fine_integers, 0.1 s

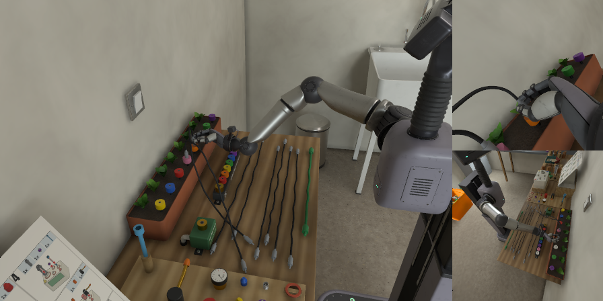R 725 -206 143, 88 46 -4, 47 -88 3, 6, tips 13 28 104, 20 46 105, 6 48 105, -9 36 47. Base. Camera 325 809 808, 22 -80 -56, -97 -24 -5
72491,-20575,14341,-19981,-5215,-19314,609,1254,2847,10391,1952,4618,10549,568,4813,10546,-854,3586,4700,0,0,0

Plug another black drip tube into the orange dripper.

72469,-20483,13695,-20049,-5207,-19191,0,1461,4860,9616,1725,3504,10076,455,3662,9987,-852,3589,4693,-1,-14,1
